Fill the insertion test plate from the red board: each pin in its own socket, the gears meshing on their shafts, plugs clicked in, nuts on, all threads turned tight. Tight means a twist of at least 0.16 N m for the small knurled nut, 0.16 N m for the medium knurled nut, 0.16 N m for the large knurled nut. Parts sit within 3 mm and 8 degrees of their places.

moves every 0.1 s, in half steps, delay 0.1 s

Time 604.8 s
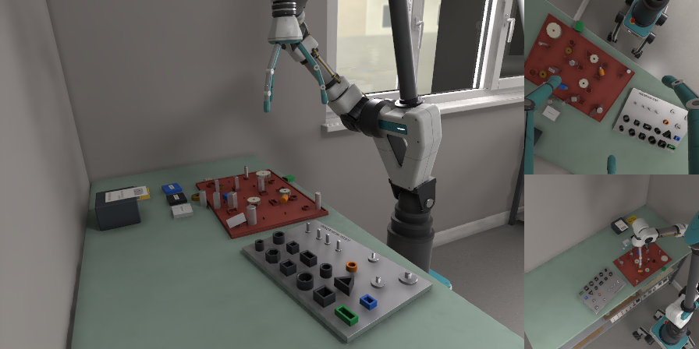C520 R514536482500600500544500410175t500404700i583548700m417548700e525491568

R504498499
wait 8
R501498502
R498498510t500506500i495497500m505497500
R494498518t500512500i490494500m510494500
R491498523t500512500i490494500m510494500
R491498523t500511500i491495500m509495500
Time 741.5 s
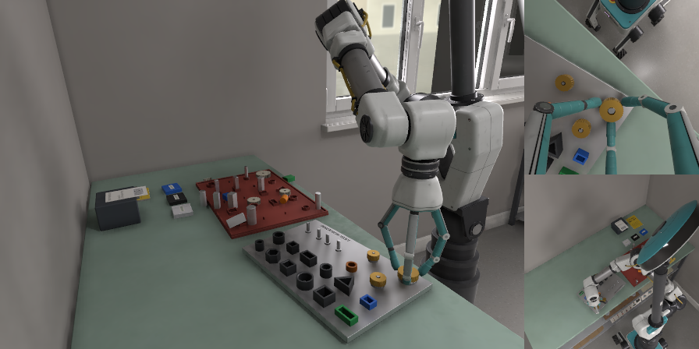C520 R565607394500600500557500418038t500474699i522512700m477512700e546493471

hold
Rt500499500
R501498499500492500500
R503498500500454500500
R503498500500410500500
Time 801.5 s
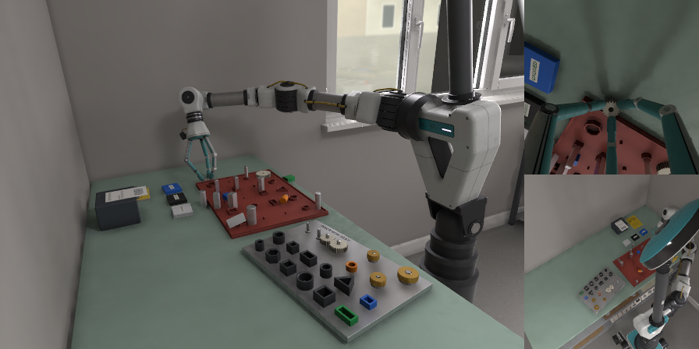C520 R443611552515594471590500544022t500482699i514508699m485509699e523545577

R507448493501502499500
R522416472504508498500e507460501
R542400447505516497500
R569416414510526495500
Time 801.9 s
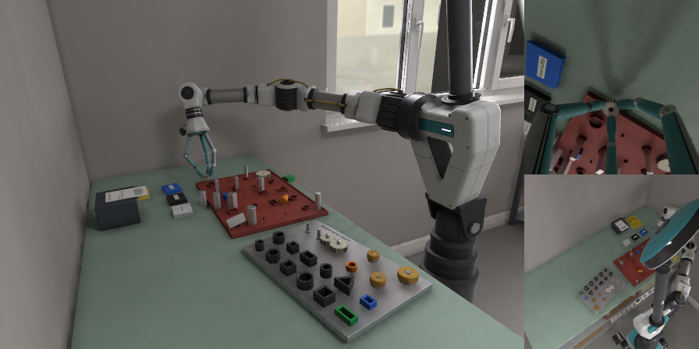C520 R443605551515595471590499543022t500482699i514508699m485509699e523542576

R589444389514536494500
R602472371515542492500
R608486361517544493500
R611492358515546495500t500506498i491495497m508495497e518488519
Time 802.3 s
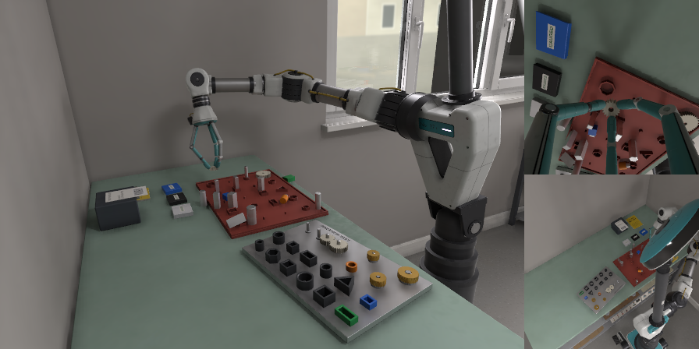C520 R454595537513596475596495528022t500482699i514508699m485509699e530536583

R612494356515546495500t500507498i490494497m510495496e509484505
R611496355514546494500m510494496e497478489
R612496356512546495500t500505499i492495497m507496498e489474477
R609498356512548495500t500503500i496498499m503498500e480472466
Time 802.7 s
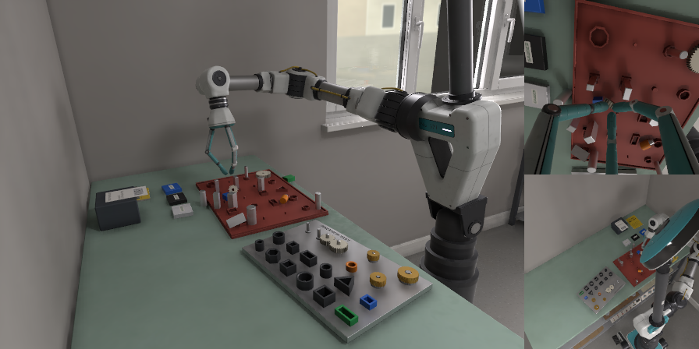C520 R470595515509598481600491503004t500488697i506503697m494504696e532534585

R608496361511546497500t500496503i504503503m495503504e475468456
R582498396508534497500t500499502i502502503m498502503
Rt500501501i500500502m501500502
R521498476501510499500t500504500i497498500m504498500
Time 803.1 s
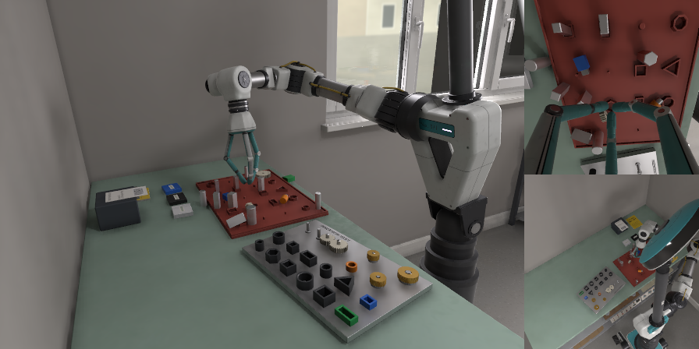C520 R485595494507599486597490479008t500487699i507504699m491505699e529528579

Rt500504500i496498500m504498500
Rt500504500i496498500m504498500
Rt500504500m504498500
R503496500t500504501
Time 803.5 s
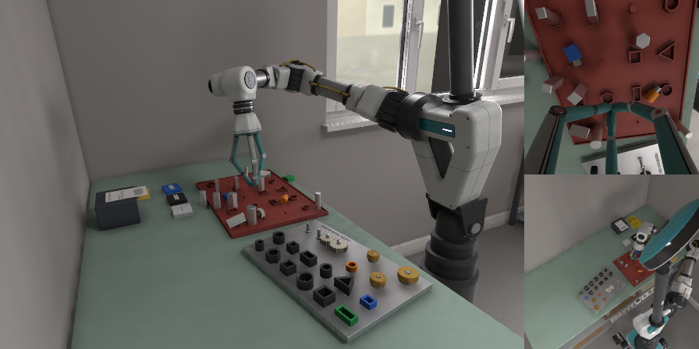C520 R488595491507599486596490475000t500493699i505503700m494503700e528527578

R504498493501502501500t500497500i504503499m497502499
R509496478504506501500t500491499i509505499m492505499
R513496458507514501500t500486499i513507499m487507499
R519494434511522502500t500485500i514508500m486508500
R525496415514530505500
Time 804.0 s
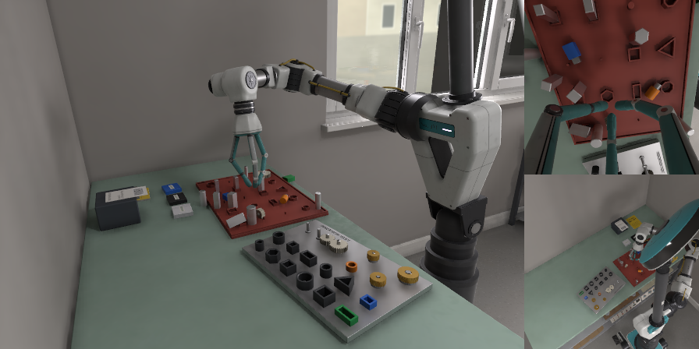C520 R488595488506599488595490470024t500481699i516509699m484509699e526525574

R528500402516534506500
R530506398516534506500e464458399
R527514404513532506500
R524522419512528505500
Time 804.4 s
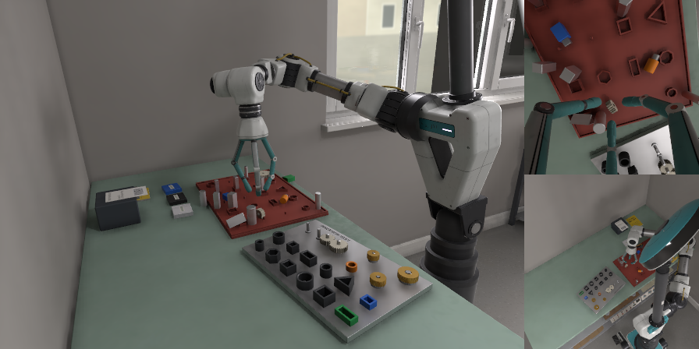C520 R491595476503600495590495456039t500474700i523513699m478513700e521520563

R517532445507520504500
R511538470
R506542487
R505542497
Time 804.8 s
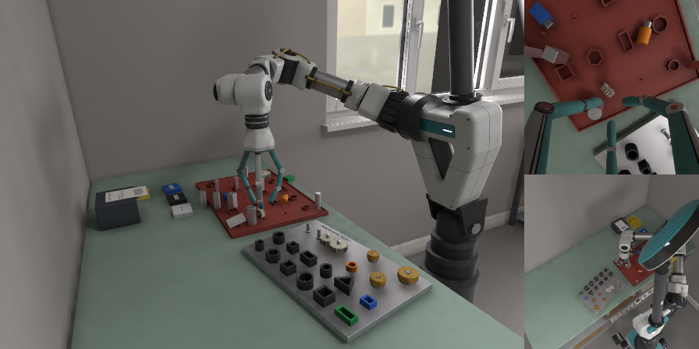C520 R494599466500600500583500445039t500474700i523513699m478513700e517517551

R507534501
R512524505
R516512509
R519504512
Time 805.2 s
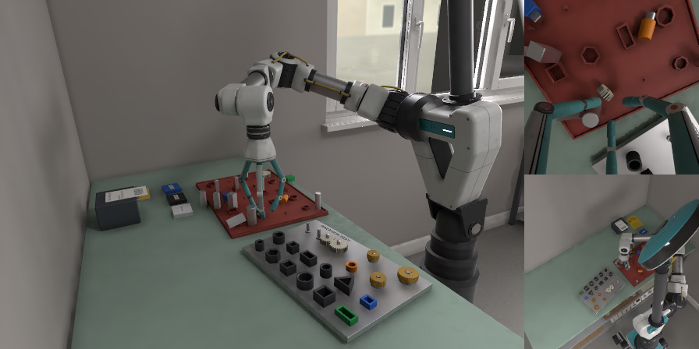C520 R494605466500600500583500444039t500474700i523513699m478513700e516520551

R519500514
R519494517
R511484526
R503472532
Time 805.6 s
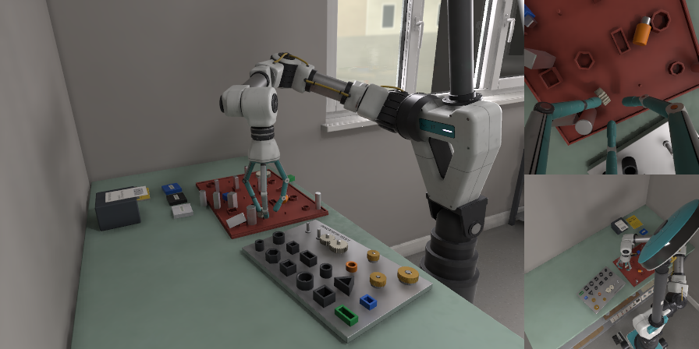C520 R497606468500600500583500444039t500474700i523513699m478513700e517520554

R496464537
R495464536
R496474526
hold
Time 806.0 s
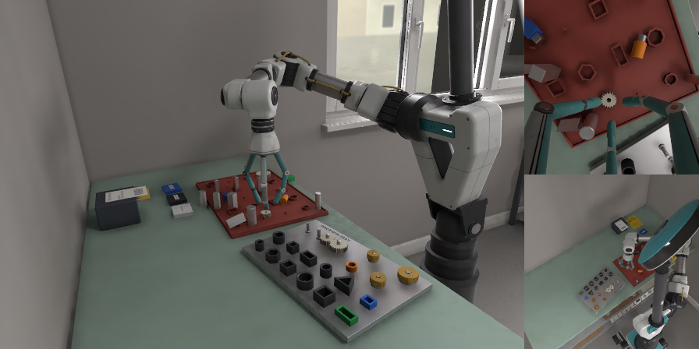C520 R497602473500600499583500444039t500474700i523513699m478513700e520520559

hold
R503496500
hold
hold
hold
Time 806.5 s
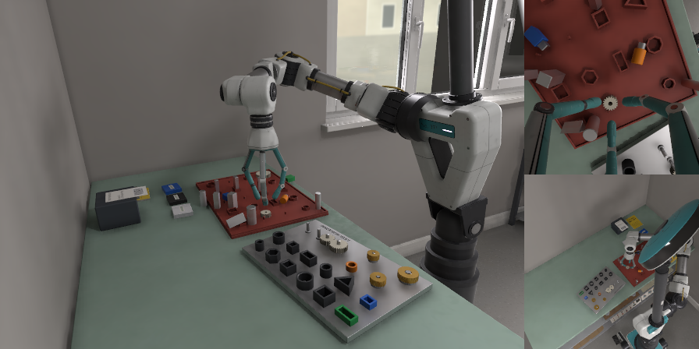C520 R496600475500600500583500444039t500474700i523513699m478513700e520519561

hold
R500498500e501498501
hold
hold
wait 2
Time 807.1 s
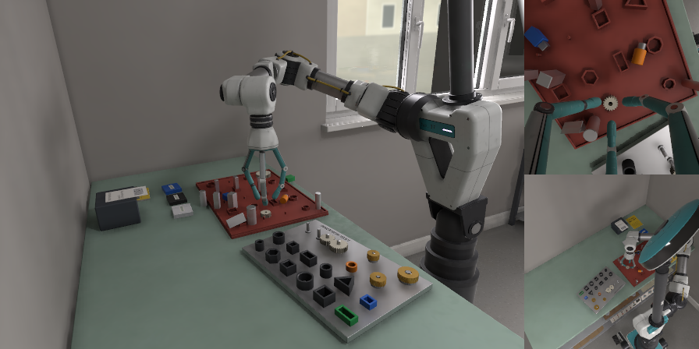C520 R496600475500600500583500444039t500474700i523513699m478513700e521519561

R501502499501488501500
R503508497501476501500
R503516497500462500500
R504522498500454500500
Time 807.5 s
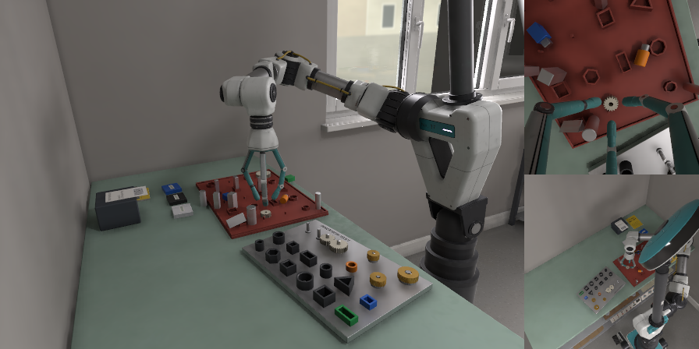C520 R496601475500600500587500450039t500474700i523513699m478513700e520519560

R504528498500454500500
R504534498500460500500
R503538497500474500500
R503540497
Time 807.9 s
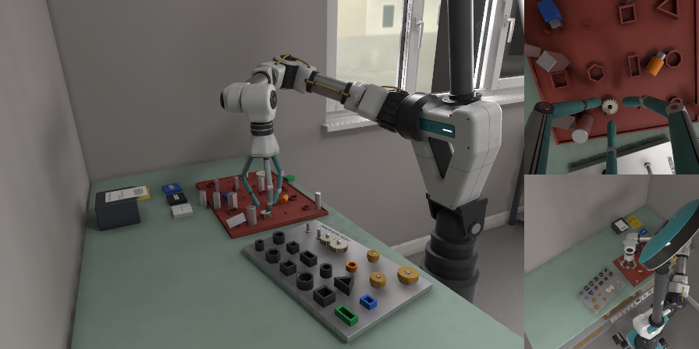C520 R496607475500600500596500473039t500474700i523513699m478513700e519523560

R503528497
R503516500
hold
R503500500t500503500i498499500m502499500
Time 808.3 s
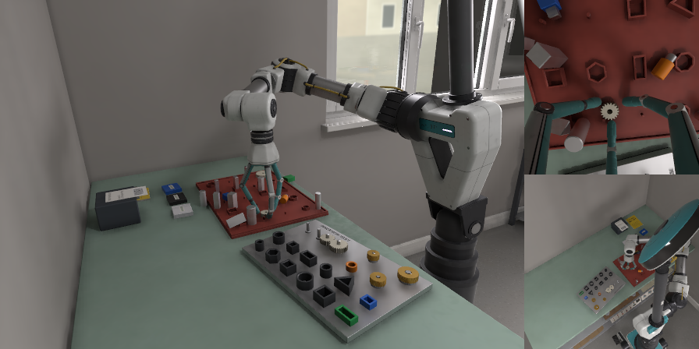C520 R496611475500600500597500475039t500474700i523513699m478513700e518524560

Rt500505500i496498500m504498500
Rt500505500m504498500
Rt500505500i496498500m504497500
Rt500505500i496498500m504497500
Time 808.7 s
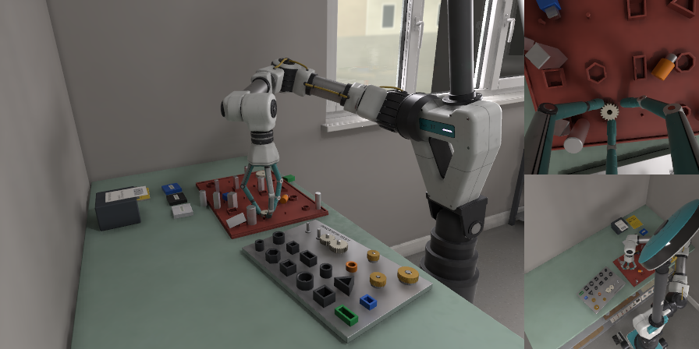C520 R496611475500600500597500475030t500480699i519511699m481511700e518525560

Rt500505500i496498500m504497500
Rt500499500i496498501m500500499
Ri496498500m500500499
Ri496497500
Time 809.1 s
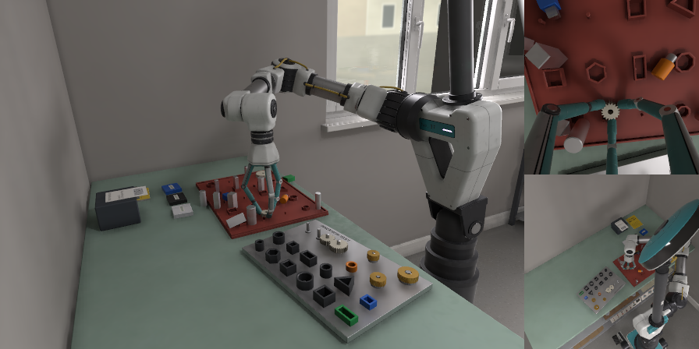C520 R496611475500600500597500475025t500481700i514508700m482511700e518525560

Ri495497500
Rt500503499i498499499m502499499
Rt500506498i495497497m506496498
Rt500507498i495497497m507495498
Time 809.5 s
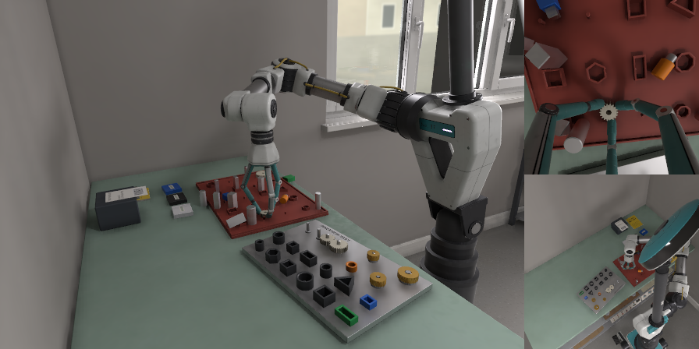C520 R496611475500600500597500475022t500481699i511507699m482511699e518525560

Ri494496498m507495498
hold
Rm507495498
Ri495497498
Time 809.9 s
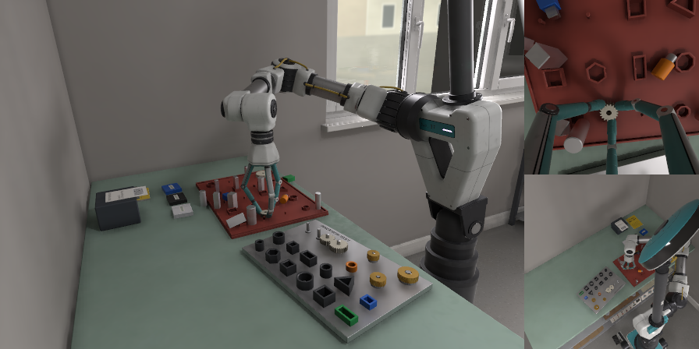C520 R496611475500600500597500475021t500482699i511506699m483511699e518525560

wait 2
R504474498e506488503
R508452494500502500500
R525428472501516501500
R549424445501532501500
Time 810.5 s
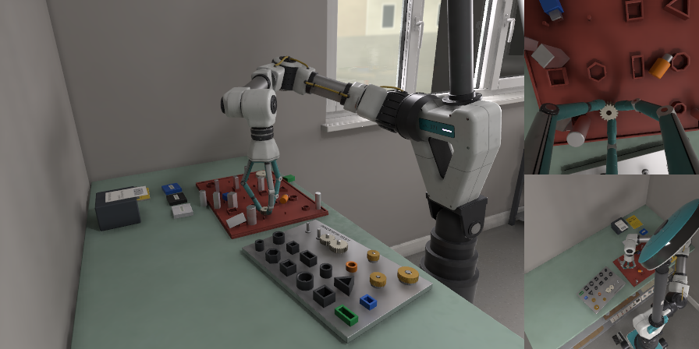C520 R497607475500600500597500475021t500482699i511506699m483510699e519523560

R576440412501552501500
R597464391500566500500e492446407
R608484379500576500500
R612494375500578500500t500506498i494498498m509494497
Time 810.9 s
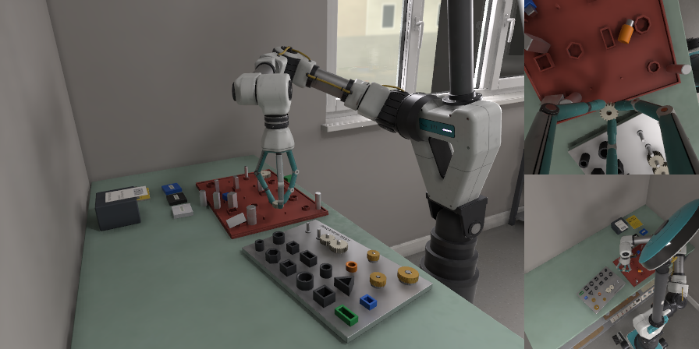C520 R507598462499600500587501450021t500482699i511506699m483511699e518515551

R610496376500578500500t500507498i493497498m510493497
R602500385500572500500t500508498i492497497m511492496
R581508409499558499500t500507498
R557518439499540499500m510492496
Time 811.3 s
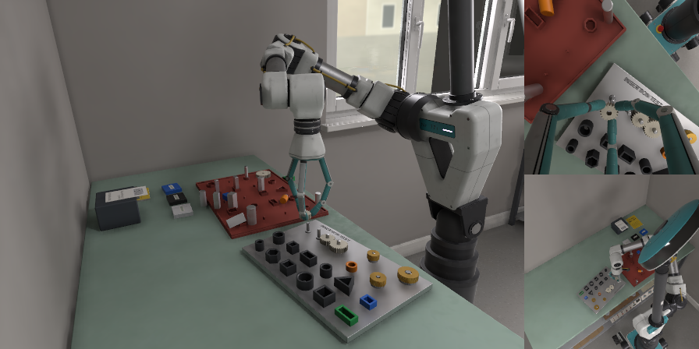C520 R523598443499600501560502420021t500482699i510506699m483511699e518507531

R532518467499524499500t500506498i494497498m508493497
Rt500504499i495498499m507494498
hold
Rm508494497
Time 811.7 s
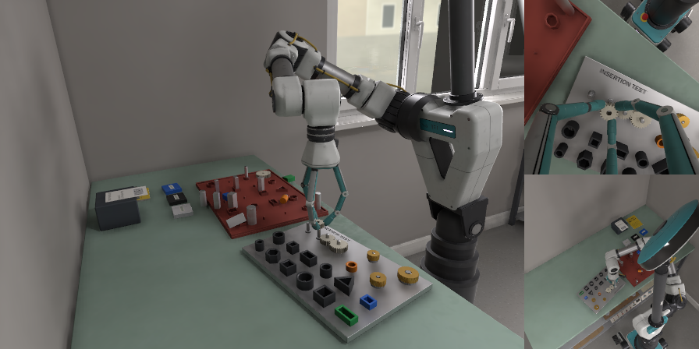C520 R528601437500600501548501412021t500482699i510506699m482511699e518505522

Rt500505499
hold
hold
R504498498499502501500
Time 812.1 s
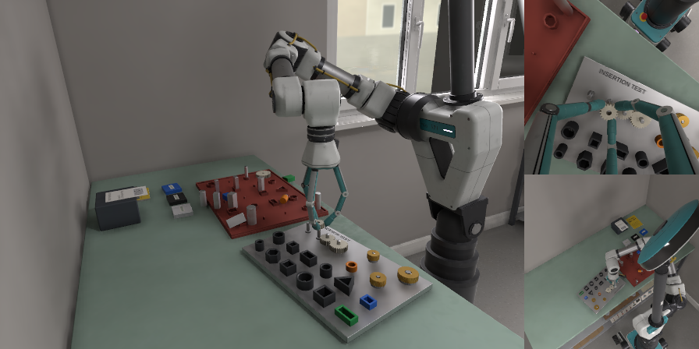C520 R529601437500600501548501412021t500482699i510506699m483510699e518505522

R504500498499504501500
R503500500499508501500
R503502500500508500500
R503502500500510500500
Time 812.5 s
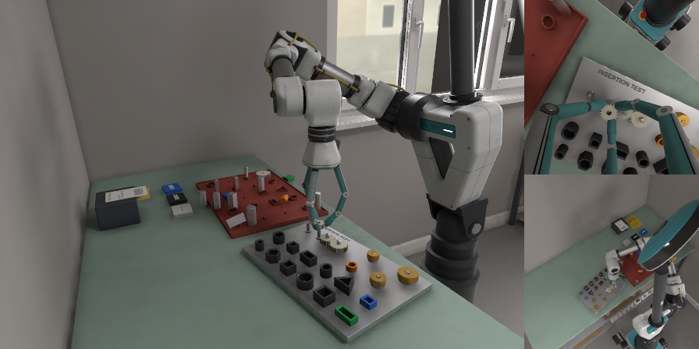C520 R529601437500600500545500411021t500482699i510506699m483510699e518505522

R504502498500508500500
R504502498500508500500i496499499m509494497
R504500501500508500500
R504502501500508500500
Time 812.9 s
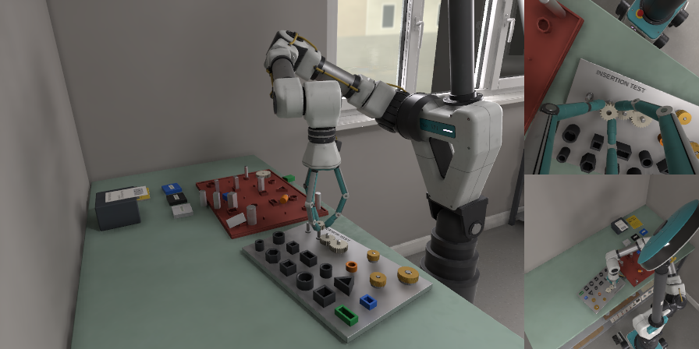C520 R529602437500600500542500409021t500482699i511507699m483511699e518505522

R503504500500508500500
R503508500
R503510500
R503512500
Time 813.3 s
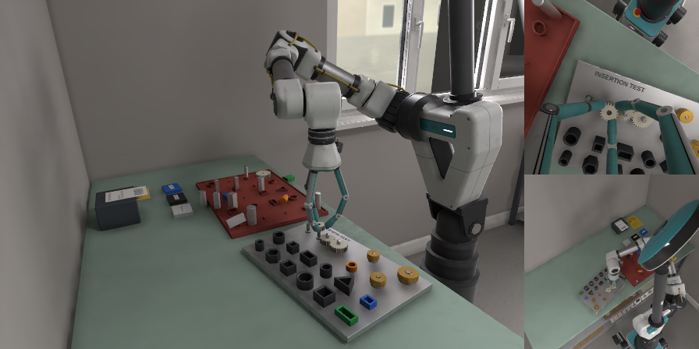C520 R529603437500600500538500408021t500482699i511507699m483511699e518505522

R503512500
R503514497
R503514497
R504514498
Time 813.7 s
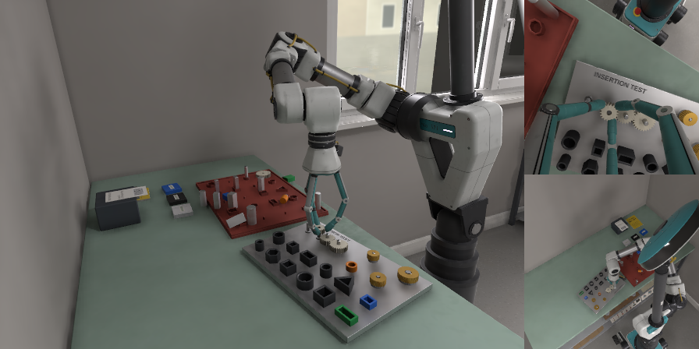C520 R529605437500600500538500408021t500482699i511507699m483511699e518506522

R503512500
R503512500e497504500
R503512500e497504500
Re499500501
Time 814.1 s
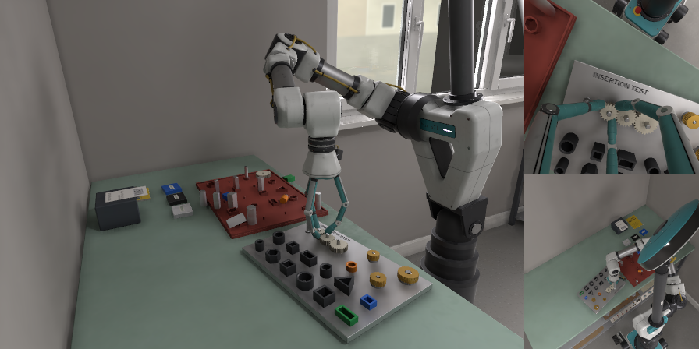C520 R529608437500600500538500408021t500482699i511507699m483511699e517507521

hold
hold
hold
Rt500503499i497499499m507495498
Rt500501500i499500500m502498500
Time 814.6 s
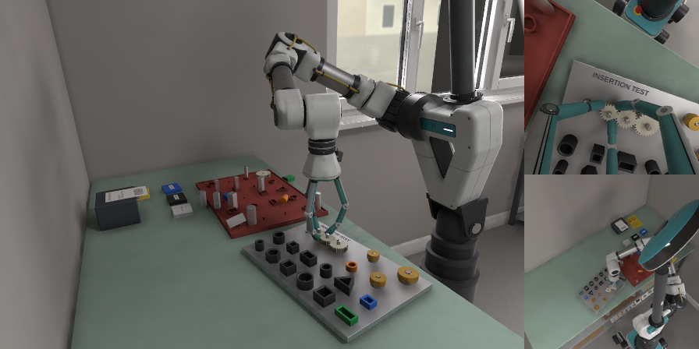C520 R529608437500600500538500408022t500482699i511507699m483511699e518506521

Rt500499500i501500500m499500500
Rt500499500i501501500m499501500
Rt500498500i502501500m499501500
Rt500497500i502502500m498501500
Rt500494500i506504500m495502500
Ri510505500m495502500
Rt500497500m497501500
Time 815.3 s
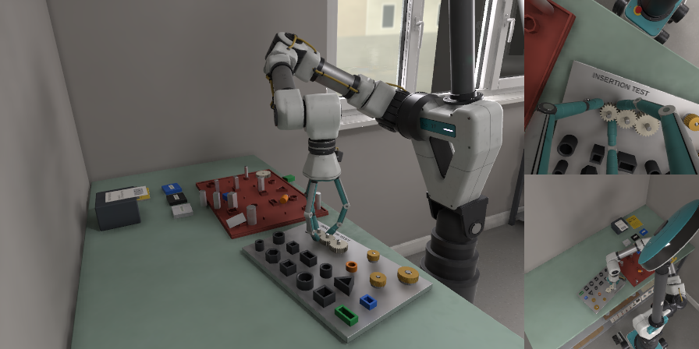C520 R529608437500600500538500408031t500477699i514509699m479513700e517506521

Rm500499500
R501494499m501499500
R501474499
R499450507500498500500t500497500i503502500m498501500
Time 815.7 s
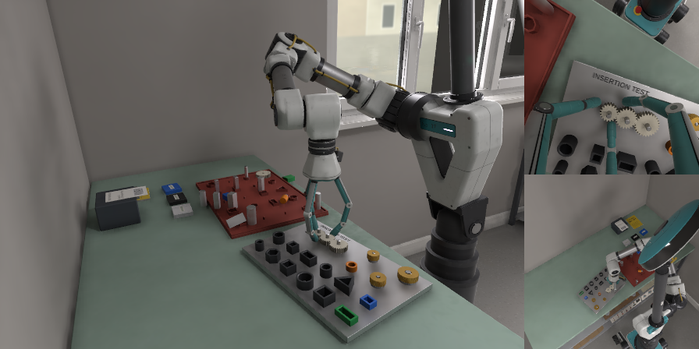C520 R529608437500600500538500408040t500474699i523513700m477513700e517506521

R491430537500488500500t500491500i507504500m493504500
R479426578500476500500t500487500i511506500m489506500
R467444618500462500500m492505500
R457466647500454500500t500496500
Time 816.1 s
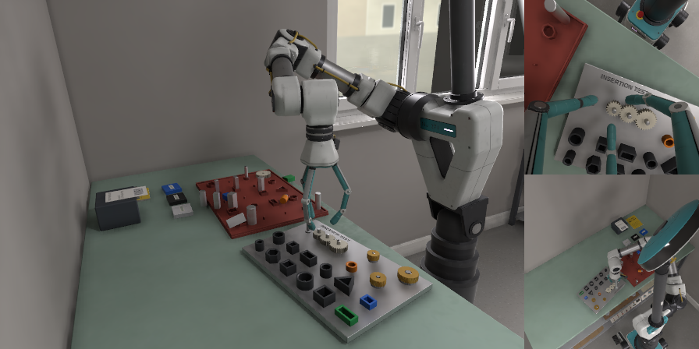C520 R528600442500600500543500410057t500465699i530517700m470517700e519504528

R453486661500450500500
R452494669500448500500e533558677
R452498669501446501500e545562672
R452498669501446501500e558566664
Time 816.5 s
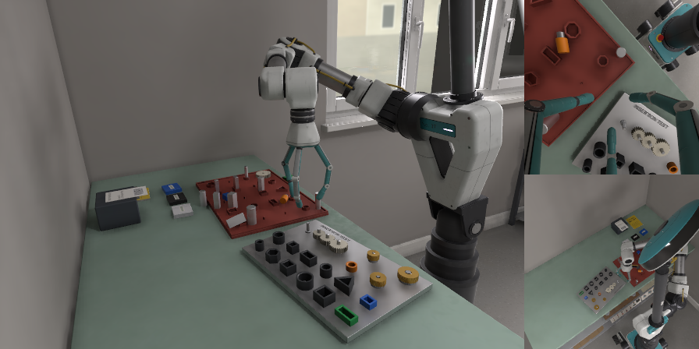C520 R520596465500600499564499423066t500461699i534519700m466519700e522510554

R452498669501446501500e567574656
R453498667503446500500e573578646
R454498668503446500500e580582633
R452500669503446500500e583586620
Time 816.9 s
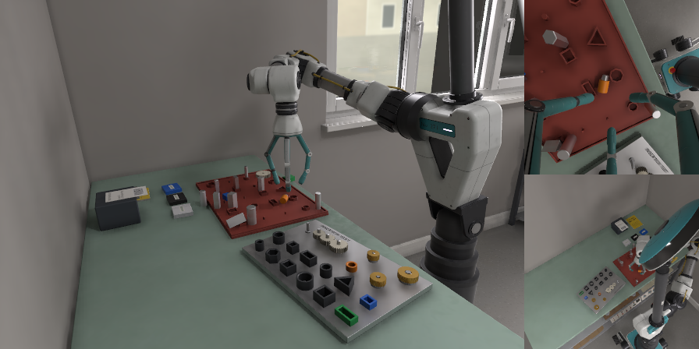C520 R513596492500600498583499445066t500461699i534519700m466519700e532521580

R452498669503446500500e588582608
R452498669501446501500
R452498669503446503500
R452498669503446503500
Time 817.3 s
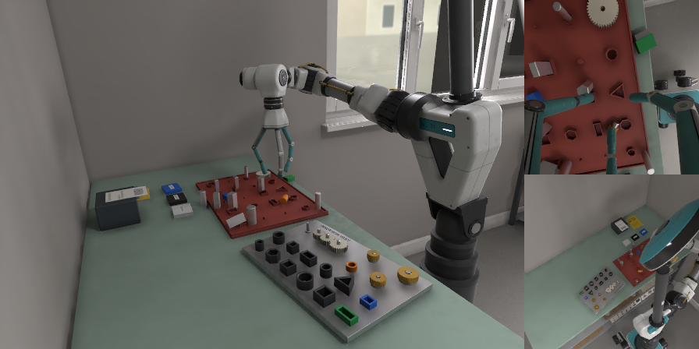C520 R504596522501600498597499474066t500461699i534519700m466519700e549537601

R454498666504448501500
R456500654503452500500
R466508622503462500500
R477516586501472501500
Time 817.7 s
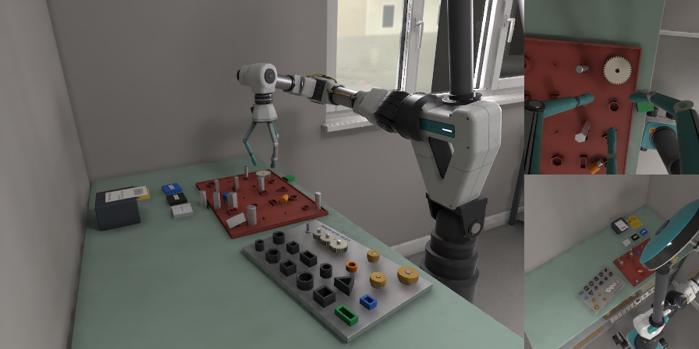C520 R497596544500600499600500498066t500461699i534519700m466519700e557545607

R489516549
hold
hold
hold
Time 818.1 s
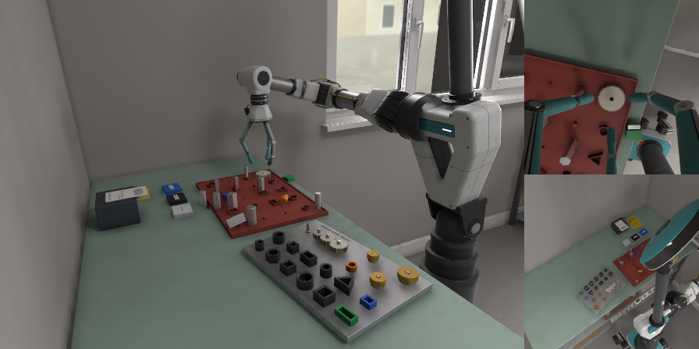C520 R494598556500600499599500510066t500461699i534519700m466519700e562549609

hold
R503514497
R500532497501498501500
R500546497
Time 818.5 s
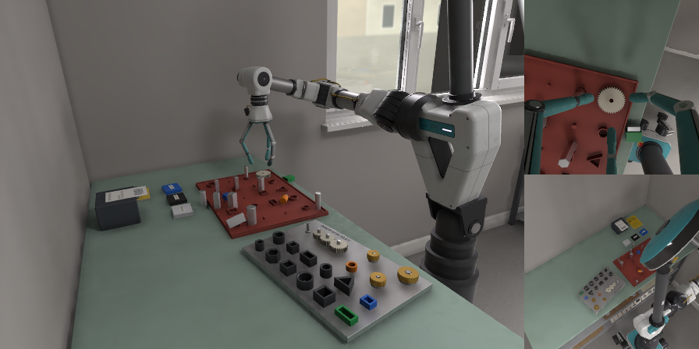C520 R494600556500600500599500510066t500461699i534519700m466519700e562549609

R501550499
R501548499
R504542498
R504530498
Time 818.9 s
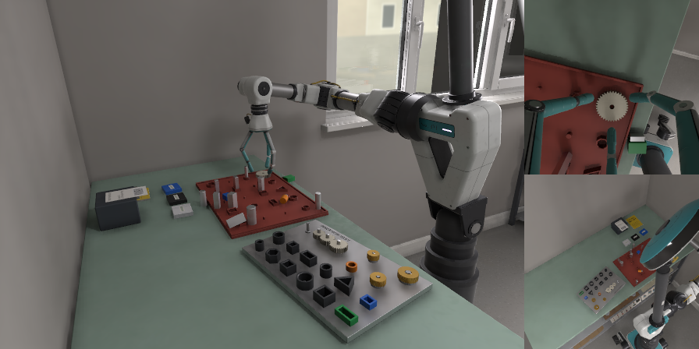C520 R494607556500600500599500511066t500461699i534519700m466519700e563551610

hold
hold
Rt500503500i497499500m503499500
R501498499t500505500i495498500m504497500
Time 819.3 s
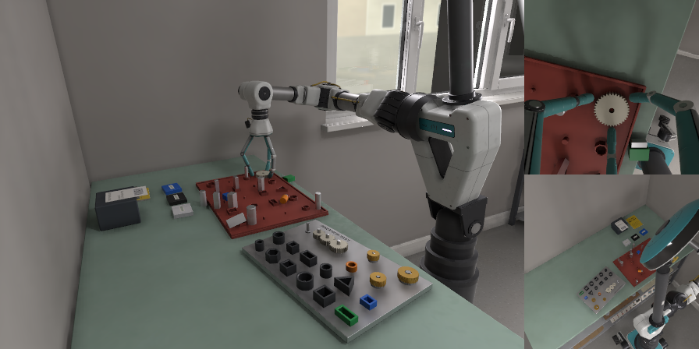C520 R494611556500600500599500511064t500462699i534519700m467519700e564552610

Rt500505500m504497500
Rt500505500i496497500m504497500
Rt500505500i496497500m505498500
Rt500505500i496497500m505498500
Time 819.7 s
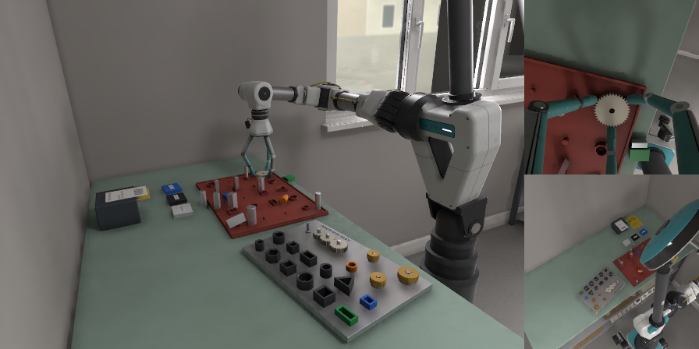C520 R494611556500600500599500511053t500468699i528516700m471516700e564552610

Rt500505500i495498500m505498500
Rt500503499i496498499m504497499
Rt500506498i490495497m509494497
Rt500508498i488493497m512493497
Ri489494497m511494497
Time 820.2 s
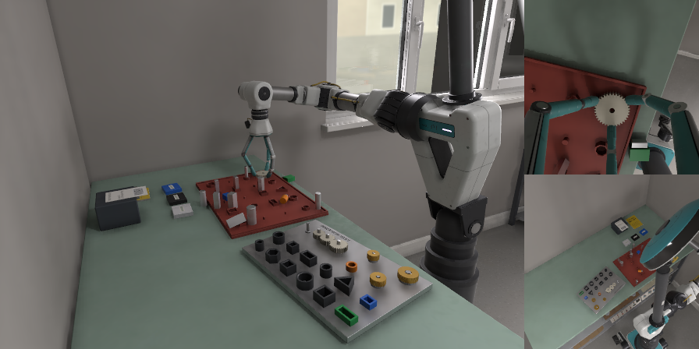C520 R494611556500600500599500511048t500471699i526515699m474515700e564552610

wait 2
R503474497m511494497
R504448493
R510416471500496500500
R518402441501490499500e465456479
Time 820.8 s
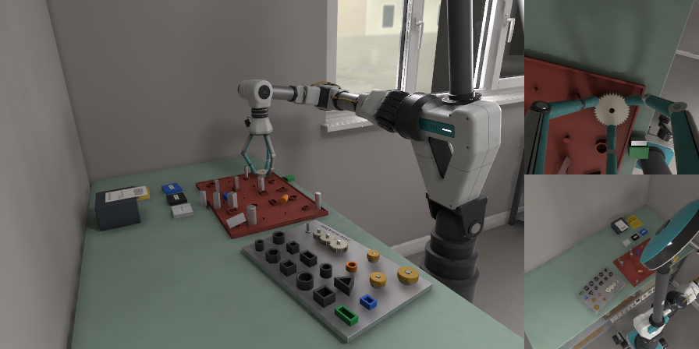C520 R494608555500600500599500511047t500471699i526515699m474515700e563552610

R528416399501482499500e452442470
R536442366500476500500e441432458
R544472346500474500500e433432451
R546488337500472500500e429430442
